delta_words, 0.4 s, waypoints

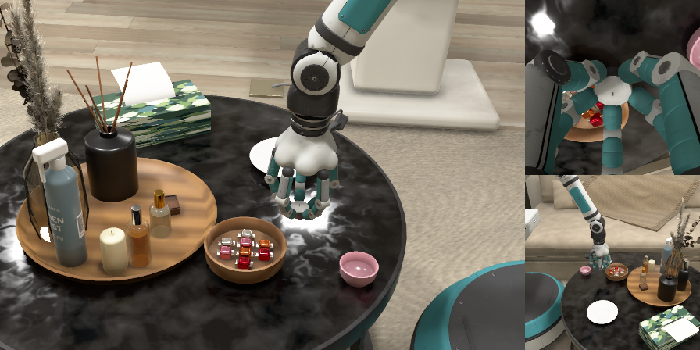R 91 664 867, -2 100 0, -3 0 -100, 29, tips 0 -22 146, 21 -7 146, 13 18 146, -13 18 146, -21 -6 147. Camera 762, 3 57 82, 100 -4 0

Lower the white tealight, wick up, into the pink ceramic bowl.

R right 73 down 12 near 49 tipright 1 close 15t500508496i489504494m492491495r507490494l513504494
